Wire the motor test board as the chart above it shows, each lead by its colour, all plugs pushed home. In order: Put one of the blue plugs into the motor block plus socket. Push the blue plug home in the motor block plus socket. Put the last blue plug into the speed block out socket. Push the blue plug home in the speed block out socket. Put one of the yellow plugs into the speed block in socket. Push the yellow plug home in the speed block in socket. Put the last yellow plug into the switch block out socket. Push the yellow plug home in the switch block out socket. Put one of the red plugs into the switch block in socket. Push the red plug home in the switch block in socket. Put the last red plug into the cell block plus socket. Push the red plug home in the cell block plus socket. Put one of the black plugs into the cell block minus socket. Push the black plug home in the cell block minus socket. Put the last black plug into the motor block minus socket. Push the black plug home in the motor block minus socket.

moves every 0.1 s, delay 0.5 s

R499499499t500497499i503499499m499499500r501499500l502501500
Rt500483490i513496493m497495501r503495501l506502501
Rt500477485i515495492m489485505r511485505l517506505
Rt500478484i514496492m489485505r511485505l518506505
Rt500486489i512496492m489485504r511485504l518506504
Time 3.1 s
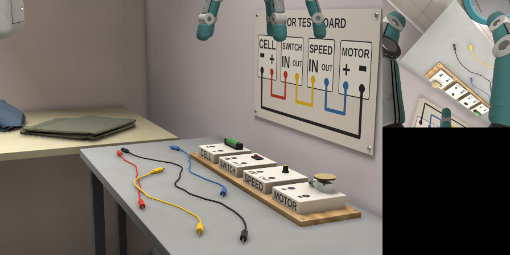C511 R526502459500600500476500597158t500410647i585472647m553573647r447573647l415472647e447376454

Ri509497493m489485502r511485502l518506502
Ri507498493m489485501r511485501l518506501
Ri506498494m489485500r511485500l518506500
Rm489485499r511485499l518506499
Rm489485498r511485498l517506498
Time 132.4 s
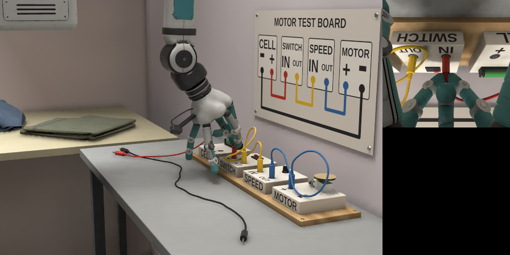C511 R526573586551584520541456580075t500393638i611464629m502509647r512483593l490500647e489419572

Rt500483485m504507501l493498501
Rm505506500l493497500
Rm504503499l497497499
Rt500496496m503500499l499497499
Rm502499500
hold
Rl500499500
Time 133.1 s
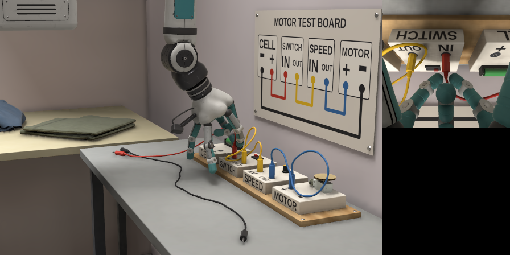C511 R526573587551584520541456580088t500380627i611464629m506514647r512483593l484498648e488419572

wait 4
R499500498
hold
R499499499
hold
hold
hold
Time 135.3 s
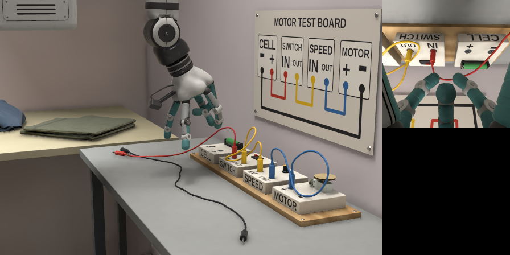C511 R508561592541590515546465582092t500377624i611464629m510515647r512483593l483494647e474402581

R492500509501503510500
R495500506500502507500
R497500501499501505500
R498499499498501504500
R498499500498502504500
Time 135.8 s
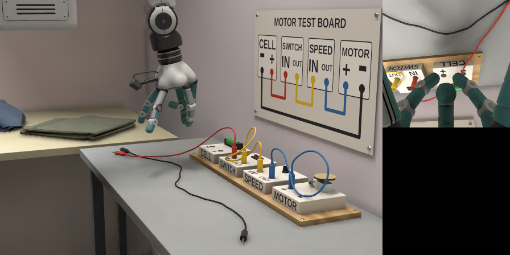C511 R494562602514599506563487576092t500377624i611464629m510515647r512483593l483494647e469400587

R497500501499502504500
R497500502500501504500
R497500502500501504500
R497500501500502504500
R497500501500502505500
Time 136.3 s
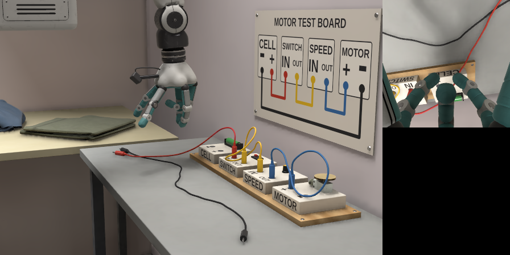C511 R492562603504600504566494575092t500377624i611464629m510515647r512483593l483494647e469401587

R498500501499501505500
R495500503499502506500
R486503510500508513500
R478507517500514520500
R475508520502517523500
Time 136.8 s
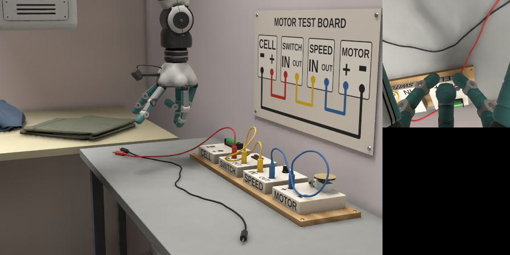C511 R490563605495600503569501572092t500377624i611464629m510515647r512483593l483494647e470402588

R475509519504519524500
R477510516505519524500
R479511514505519524500
R479511513506520523500
R480513513507520522500
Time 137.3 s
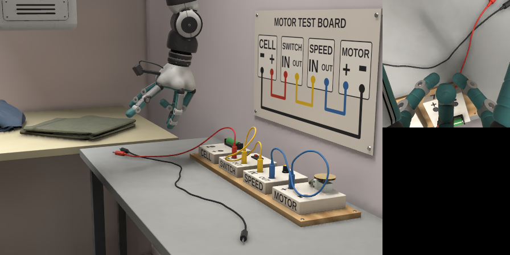C511 R483565611472596504577519561092t500376624i611464629m510515647r512483593l483494647e474409591

R480515513507518521500
R480517512506516519500
R483518509504510514500
R487517507502504508500
R492513504501501503500
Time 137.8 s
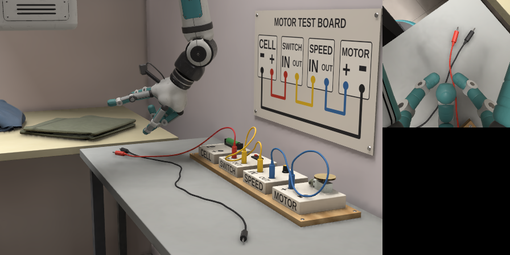C511 R470571621439574528579551534092t500376624i611464629m510515647r512483593l483494647e485428590

R496508501
R499503499
hold
hold
R499500499
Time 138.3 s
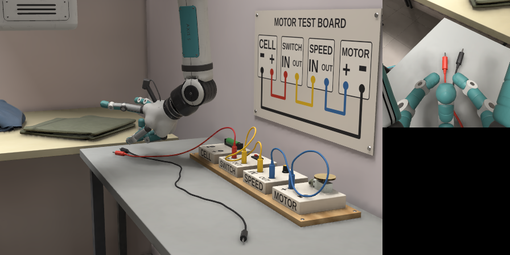C511 R460580628429554545568569524092t500376624i611464629m510515647r512483593l483494647e490446591

R494501502
R489503504
R485507506
R485511507501500499500
R490514504
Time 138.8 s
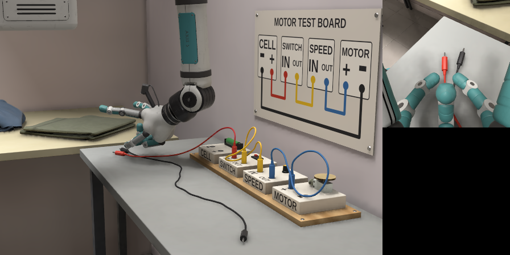C511 R460581628429554546569569524092t500376624i611464629m510515647r512483593l483494647e490447591

R496514500
R498510499
R499506499m501501500
Rm501504501
Rm500508502l497503501
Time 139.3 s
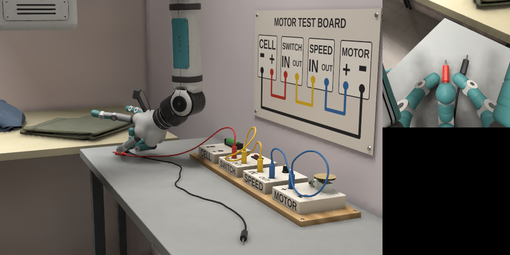C511 R454586631430554546569568525092t500376624i611464629m510515647r512483593l483494647e488451596

Rm499511504l495505502
Rm498514505l493507503
Rm497515505l492509503
Rt500517515m490494497l508508497
R499503500m489489491l514507491
